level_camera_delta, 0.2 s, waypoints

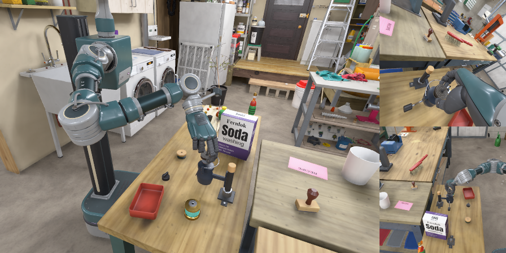R 73 405 553, 6 100 -2, 41 -4 -91, 36, tips 16 27 124, 24 78 125, 6 78 125, -10 40 61, -21 40 55. Camera 558, 2 49 87, 100 -5 0

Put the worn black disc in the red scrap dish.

R500471500500500500485t501509498i499495499m500495498r500500497l500500498
